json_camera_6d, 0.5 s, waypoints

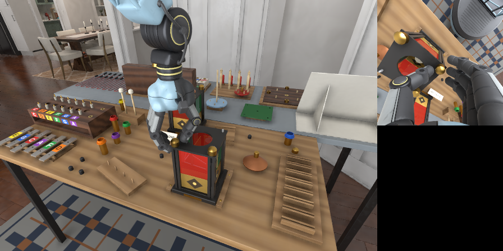R -39 34 570, 3 85 52, -96 18 -24, 29, tips 0 -27 175, 30 25 177, 0 25 178, -30 25 178. Base. Camera 541, -4 -85 -53
{"arm": {"position": [-0.039, 0.034, 0.570], "rotation": [0.295, 0.494, -0.818, -0.955, 0.178, -0.236], "gripper": 0.029, "thumb": [0.000, -0.027, 0.175], "index": [0.030, 0.025, 0.177], "middle": [0.000, 0.025, 0.178], "ring": [-0.030, 0.025, 0.178]}, "base": [0.000, 0.000, 0.000]}

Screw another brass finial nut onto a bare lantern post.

{"arm": {"position": [-0.039, 0.034, 0.570], "rotation": [0.303, 0.493, -0.816, -0.953, 0.182, -0.243], "gripper": 0.022, "thumb": [0.000, -0.023, 0.175], "index": [0.030, 0.022, 0.177], "middle": [0.000, 0.021, 0.178], "ring": [-0.030, 0.021, 0.178]}, "base": [0.000, 0.000, 0.000]}
